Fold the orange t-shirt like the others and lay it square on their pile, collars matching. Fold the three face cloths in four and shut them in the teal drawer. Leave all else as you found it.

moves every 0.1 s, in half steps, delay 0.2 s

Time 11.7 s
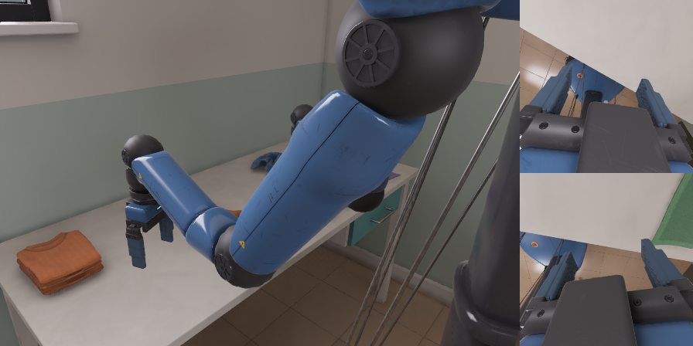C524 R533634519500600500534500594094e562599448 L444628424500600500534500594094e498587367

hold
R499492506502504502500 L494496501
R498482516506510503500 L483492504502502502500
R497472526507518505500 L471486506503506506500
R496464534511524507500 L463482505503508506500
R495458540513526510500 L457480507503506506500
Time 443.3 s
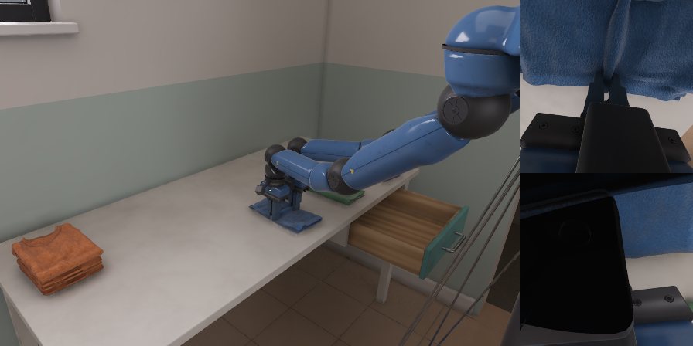C524 R534672558499600500431500572011e605597524 L515672539500600500569500428011e557600473

R500508500500500500495 L500510498500500500495
R500508500500500500495 L500508498498500500495
L500508498498498500495
hold
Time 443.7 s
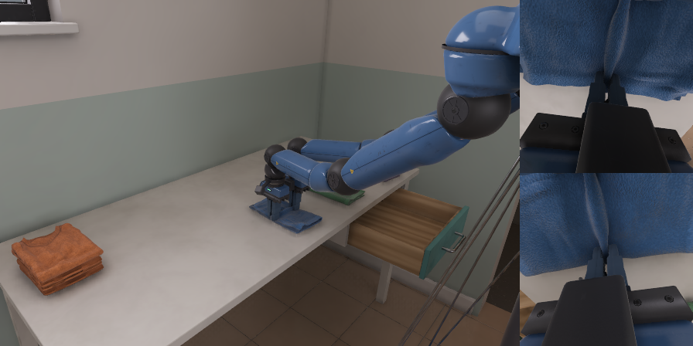C524 R534672558499600500431499572009e605597524 L515672539500600501569501428009e558601473

hold
R502506500
hold
hold
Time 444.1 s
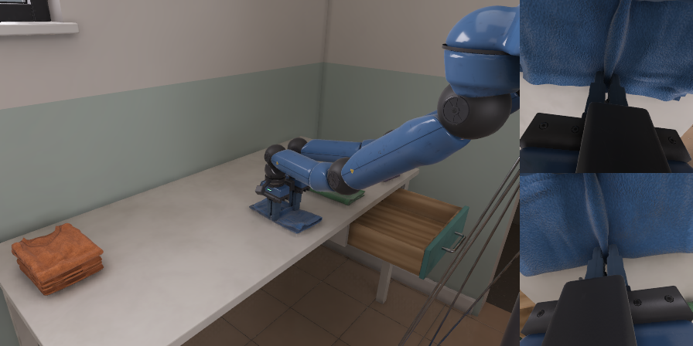C524 R534672558499600500431499572009e605597524 L515672539500600500570500428009e557601473

hold
hold
R500492500500500500500 L500494498500500500500
R500476502502500500500 L500478498502500502500
R500458502504500502500 L500460500503500504500
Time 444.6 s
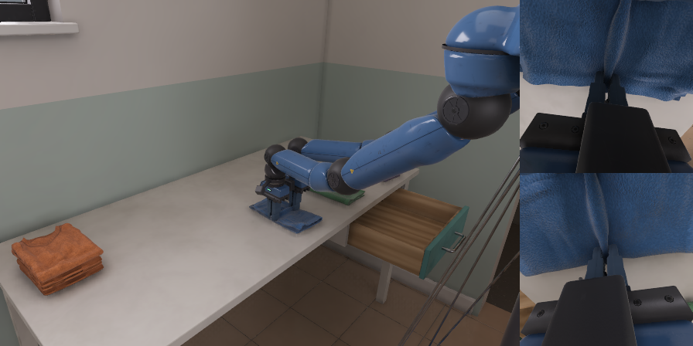C524 R535671558499600500431499572009e605597524 L515671539500600500570500428009e557601473

R502444500505500505500 L500444498505502505500
R502438498505500505500 L502438498505502505500
R502440498505500505500 L502440496505500507500
R506438497509500507500 L505440495509498509500
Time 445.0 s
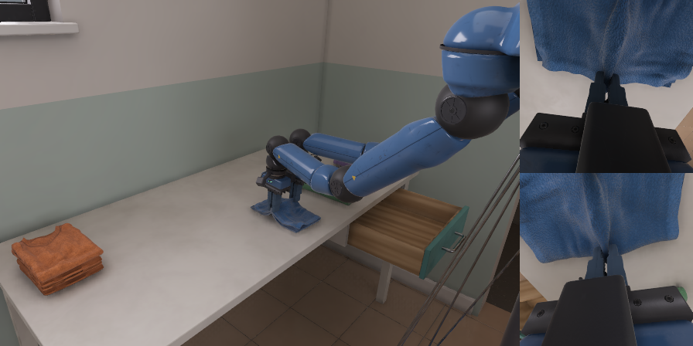C524 R534662558497600503431495572009e608601522 L515662539497600504569505428009e560605470

R511438493511500509500 L511438491511498509500
R518440488511500511500 L518440486511500511500
R522444485513500512500 L522446483511500511500
R527460481511498509500 L527460479509498511500
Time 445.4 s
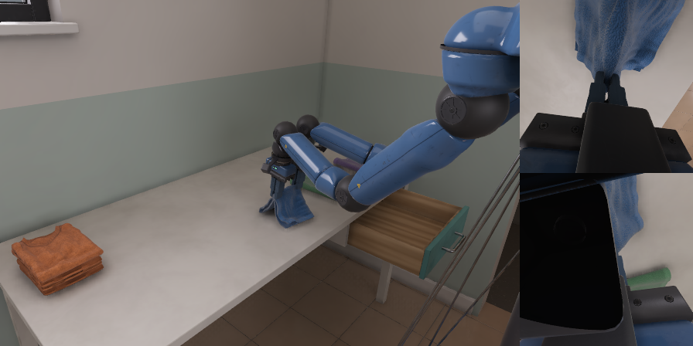C524 R536648557490599510431486571009e612606519 L517648538490599511569515429009e563609466

R529476479509498509500 L529474477507498509500
R533486476507500507500 L535486476507498507500
R540492473505500505500 L540492471505498505500
R544494467505498505500 L545494465503500504500
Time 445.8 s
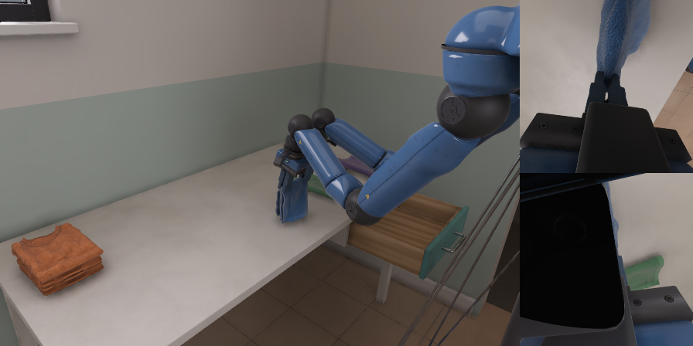C524 R542640552482597518432475569008e619613514 L523640533482597518568525431009e568615460

R549494464505498505500 L549494464505500505500
R551494464505500505500 L553494462505498505500
R551496462503500504500 L551496462503498504500
R551498464504498502500 L549500464501500504500
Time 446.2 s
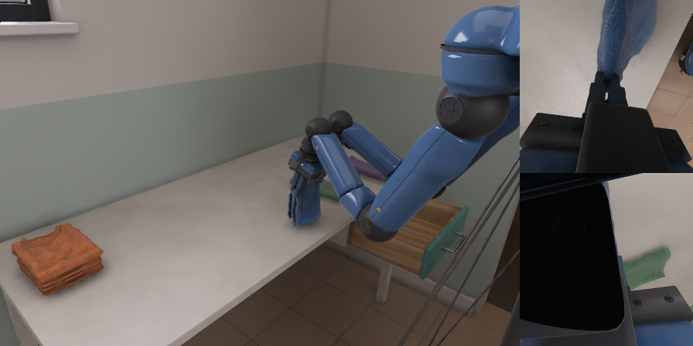C524 R552638545478595522432469567008e629620508 L533638525479595522567531433009e576622452

R548500468 L549502466502500502500
R546506467502500500500 L547504466
R544510467 L545510465
R546514467 L546514467
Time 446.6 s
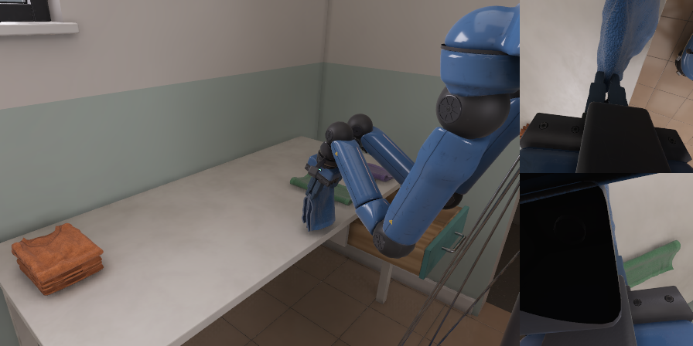C524 R563638537476594524433467566008e639626503 L544638517476594524567534434009e583627442

R546516467 L546516467
R546520467 L546520467
R544522469 L544524469
R535518476 L533520476
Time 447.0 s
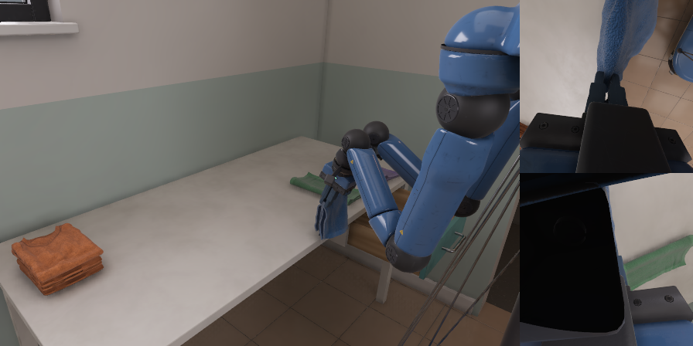C524 R573641529476594524433466566008e650629498 L554642509476594524567534434009e588630433

R524514483 L522512483
R511508491 L511506491
R502502498
hold
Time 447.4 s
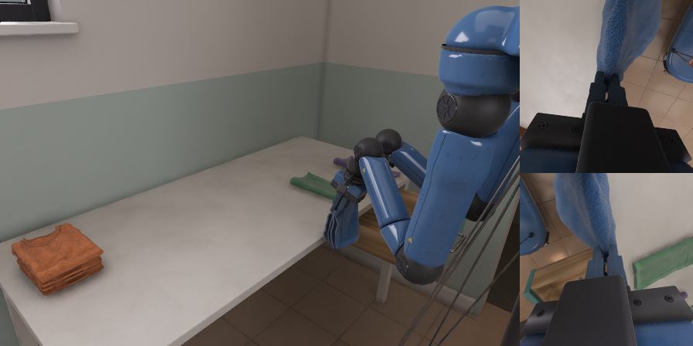C524 R580645524476594524433466566008e660631495 L561645504476594524567534434009e592631425

L500500500
hold
hold
R502500500
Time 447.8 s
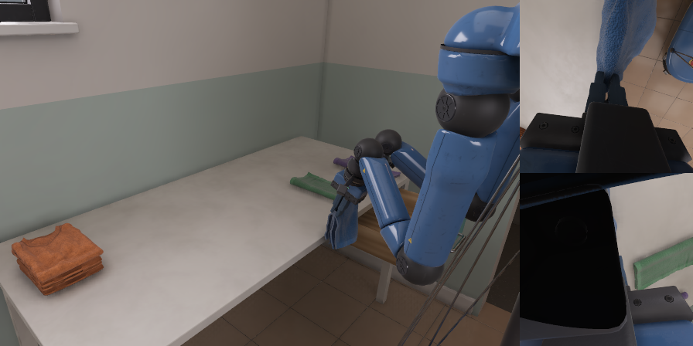C524 R580645524476594524433466566008e661631495 L561645504476594524567533434009e592631424

L502500498
hold
L500500500500498502500
hold
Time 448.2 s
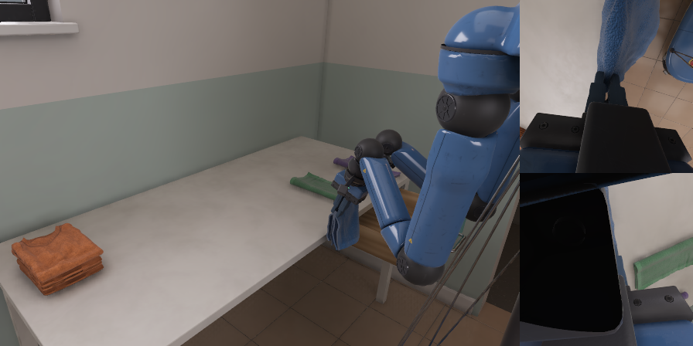C524 R580645524476594524433466566008e661631495 L562646504476594524567533434009e592631424

hold
hold
B500499500
B500492501
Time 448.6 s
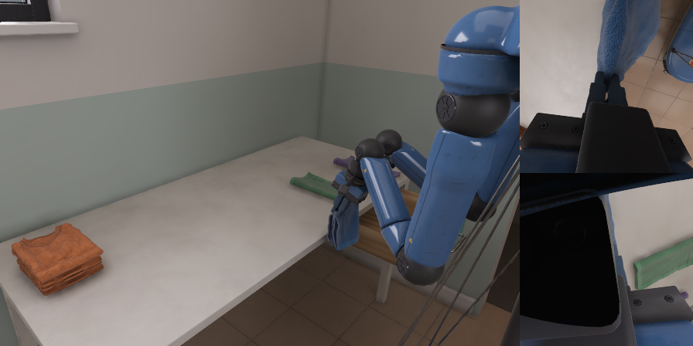C524 R580645524476594524433466566008e661631495 L561646504476594523567534434009e592631424

B500482502
B501472503
L505498505 B501463504
B501455505
